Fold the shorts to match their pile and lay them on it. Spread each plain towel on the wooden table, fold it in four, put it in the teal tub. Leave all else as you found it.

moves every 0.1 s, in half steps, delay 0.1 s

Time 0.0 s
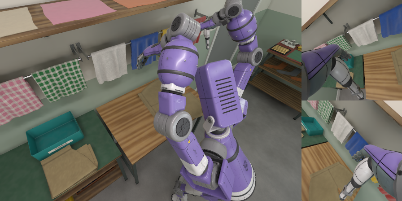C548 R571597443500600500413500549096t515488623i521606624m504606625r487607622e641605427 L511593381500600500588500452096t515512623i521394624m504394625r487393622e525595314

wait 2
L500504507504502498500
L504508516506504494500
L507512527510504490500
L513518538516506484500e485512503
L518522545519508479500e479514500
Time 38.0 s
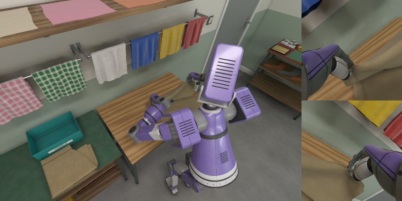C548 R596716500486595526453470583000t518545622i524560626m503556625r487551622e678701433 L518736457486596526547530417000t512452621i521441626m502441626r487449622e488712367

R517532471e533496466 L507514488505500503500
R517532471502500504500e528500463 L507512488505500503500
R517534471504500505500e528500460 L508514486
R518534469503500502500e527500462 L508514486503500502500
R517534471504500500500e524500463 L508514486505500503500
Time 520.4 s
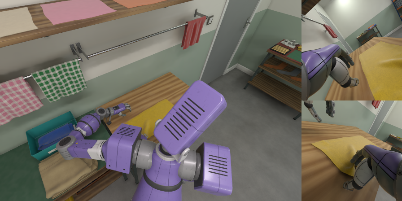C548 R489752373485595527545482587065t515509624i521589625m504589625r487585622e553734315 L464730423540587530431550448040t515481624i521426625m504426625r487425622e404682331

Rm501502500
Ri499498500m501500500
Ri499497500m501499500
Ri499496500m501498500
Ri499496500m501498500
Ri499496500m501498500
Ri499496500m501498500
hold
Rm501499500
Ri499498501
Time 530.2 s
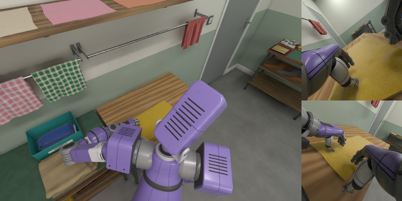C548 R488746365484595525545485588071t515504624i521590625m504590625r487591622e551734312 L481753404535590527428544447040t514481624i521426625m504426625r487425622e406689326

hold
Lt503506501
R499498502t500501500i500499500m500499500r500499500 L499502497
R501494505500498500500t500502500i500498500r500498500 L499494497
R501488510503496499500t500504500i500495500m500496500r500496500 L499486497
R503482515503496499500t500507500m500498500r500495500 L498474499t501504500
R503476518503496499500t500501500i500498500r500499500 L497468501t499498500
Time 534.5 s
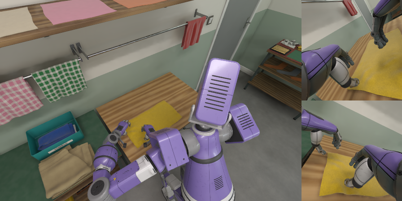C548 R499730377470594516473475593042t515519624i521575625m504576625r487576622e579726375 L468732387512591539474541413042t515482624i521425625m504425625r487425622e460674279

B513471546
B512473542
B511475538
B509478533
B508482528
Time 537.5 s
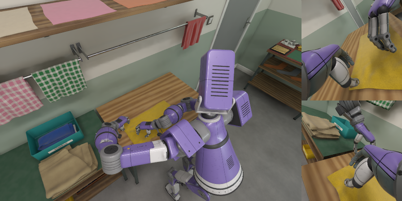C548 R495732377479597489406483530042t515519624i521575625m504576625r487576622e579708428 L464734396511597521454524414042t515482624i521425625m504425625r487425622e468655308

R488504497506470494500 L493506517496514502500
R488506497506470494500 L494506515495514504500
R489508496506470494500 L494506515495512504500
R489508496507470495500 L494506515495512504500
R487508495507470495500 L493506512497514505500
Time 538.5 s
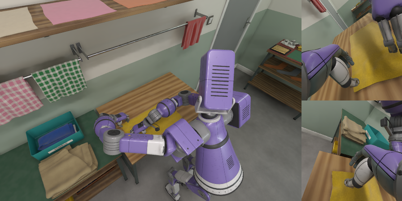C548 R488736375495600494404494472042t515519624i521575625m504576625r487576622e572696433 L460738403509599510432513428042t515482624i521425625m504425625r487425622e466656327

R488512493506472494500e479480492 L495508513496512502500
R488512493507470495500 L496508511495514504500
R488510493506472497500 L494506510497514505500e502514524
R490508494505474496500 L496506511496512502500e503518523
R493508496505480496500 L498506508496508502500
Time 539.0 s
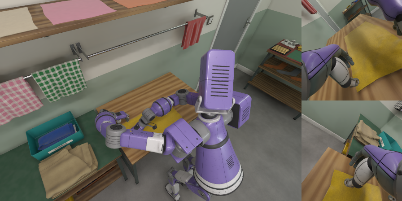C548 R485739373501600500415501447042t515519624i521575625m504576625r487576622e566690430 L459740406507600506423509437042t515482624i521425625m504425625r487425622e467658336

R495506497504486498500 L499504506498506503500
R496502500501492498500 L498500503499504502500
hold
hold
hold
L502494501
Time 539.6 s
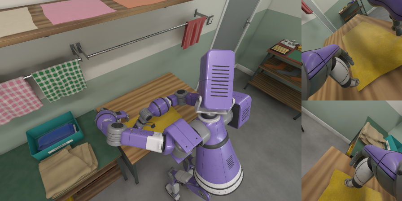C548 R484740373503600502420503440042t515519624i521575625m504576625r487576622e564689428 L458740407506600504420507440042t515482624i521425625m504425625r487425622e467660339

L504486500
L506478501
L511474502
L512468503
L513466501
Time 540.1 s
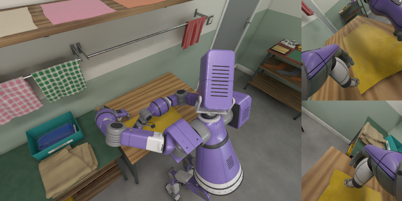C548 R484740373503600502420503440042t515519624i521575625m504576625r487576622e564689428 L460735408505600504420507440042t515482624i521425625m504425625r487425622e467657337

L513466501
L512470503
L508476502
L506484501
hold
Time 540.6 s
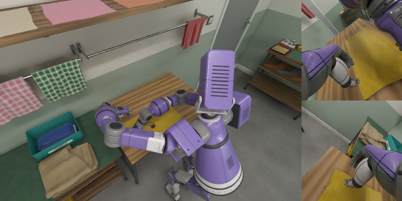C548 R484740373503600502420503440042t515519624i521575625m504576625r487576622e564689428 L463727408505600504420507440042t515482624i521425625m504425625r487425622e467652334

hold
L500500500
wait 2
L499498497
L496494495
L492490491502500501500
L487484486e501486487
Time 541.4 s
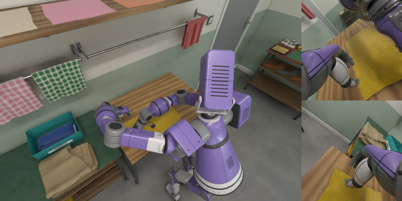C548 R484740373503600502420503440042t515519624i521575625m504576625r487576622e564689428 L463726408506600504420507440042t515482624i521425625m504425625r487425622e467651334

L484476479502498501500e502478480
L481470473501496503500e499480474
L480468467503498502500e501482466
Re500498500 L478466462504498500500e503480463
L477458459504496500500e505476459
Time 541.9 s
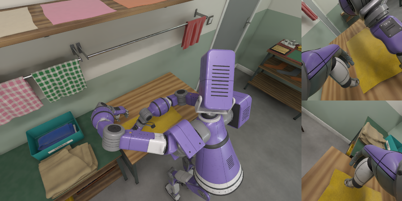C548 R484740373503600502420503440042t515519624i521575625m504576625r487576622e564689428 L459719402504600506421507439042t515482624i521425625m504425625r487425622e467646327

L480460454504496500500e506480453
L485456450505496499500e508484447
L489456447507496495500e509490445
L493458445510498494500e514490441
L497462445511498493500e515498439
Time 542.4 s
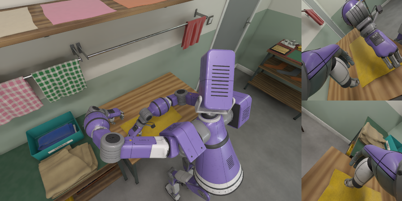C548 R484740373503600502420503440042t515519624i521575625m504576625r487576622e564689428 L454708389505599513424512436042t515482624i521425625m504425625r487425622e470641313

R500498500 L503466446512498491500e517502438
L507472448514498492500e517512438
L506480450514496492500e519520439
L504490454512494491500e517528447
L499502458510492490500e515536453
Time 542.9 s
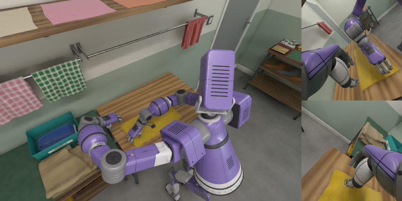C548 R484740373503600502420503440042t515519624i521575625m504576625r487576622e564689428 L455699375511596526427525437042t515482624i521425625m504425625r487425622e474644295

L492516463509490489500e512544463
L487528467506488490500e512544472
L484540472503486490500
L488548481501486491500e505552487
L491556492497488489500e504556493
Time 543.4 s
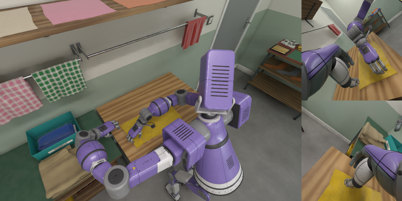C548 R484740373503600502420503440042t515519624i521575625m504576625r487576622e564689428 L452704366516592535437537432042t515482624i521425625m504425625r487425622e478656285

Re500502500 L497556505496490491500e500556504
L501556519496494491500e495554516
L508552535498498492500e491552527
L515556541496502491500e486550536
L518544549497506494500e486538540
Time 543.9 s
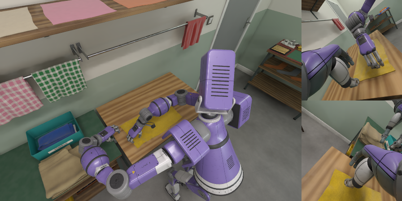C548 R484740373503600502420503440042t515519624i521575625m504576625r487576622e564689428 L452719368523591534446541427042t515482624i521425625m504425625r487425622e477671287

L517536554495508497500e486530545
L520530558494510499500e485524549
L520524560495510501500e483516553
L519518559493510505500e486512552
L517512558492512507500e484504555
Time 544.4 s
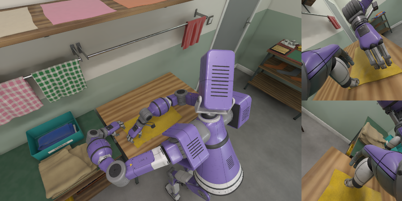C548 R484740373503600502420503440042t515519624i521575625m504576625r487576622e564689428 L458729383528592527441539429042t515482624i521425625m504425625r487425622e473679301

L516506556491512508500e484494555
L513502554491512511500e485486554
L510498547493512512500e487482550
L507496543493512512500e491484548
L502492536492510514500e491482543
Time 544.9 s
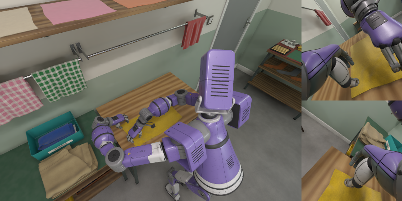C548 R484740373503600502420503440042t515519624i521575625m504576625r487576622e564689428 L462731398523596516430528434042t515482624i521425625m504425625r487425622e469678316

L500490532492508514500e493482540
L499490530493506512500e494478534
L498490524493506512500e495478532
L498490520494504510500e497480526
L496490514495504509500e499482518
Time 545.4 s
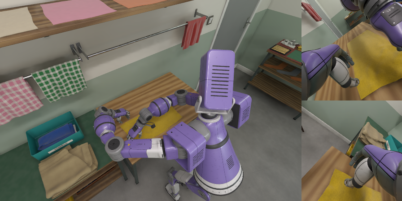C548 R484740373503600502420503440042t515519624i521575625m504576625r487576622e564689428 L461729406512599507422514438042t515482624i521425625m504425625r487425622e467672327

L496492511498504508500e498486515
L497494510499502506500
L499496506498500503500
L499498502499500502500
hold
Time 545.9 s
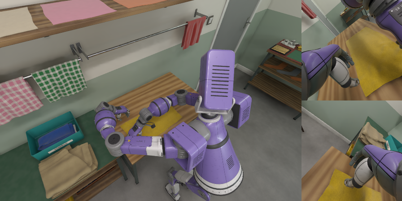C548 R484740373503600502420503440042t515519624i521575625m504576625r487576622e564689428 L460727409506600504420507440042t515482624i521425625m504425625r487425622e467669330

L500500500
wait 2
R500502500 L500504500
R500506500 L498514499
R500510500 L497524498
R499512497 L495532497
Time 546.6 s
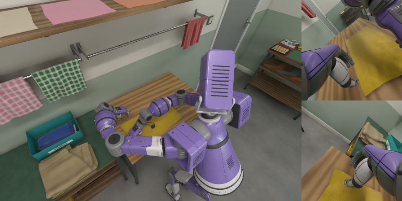C548 R484741373503600502420503440042t515519624i521575625m504576625r487576622e564689428 L460729409506600504420507440042t515482624i521425625m504425625r487425622e467670331

R499516497 L496540495
R498516499 L494544494
R498518499502500501500 L494548494
R498518499 L493548496
R498522499 L495548497e504516514
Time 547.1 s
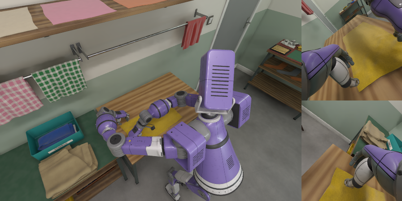C548 R484745372502600502420503440042t515519624i521575625m504576625r487576622e564691426 L458740407506600504420507440042t515482624i521425625m504425625r487425622e468675332

R500524500 L495548497
R500526500 L497546498
R500528500 L500542500
R500530500 L500534500
R500526500 L500526500
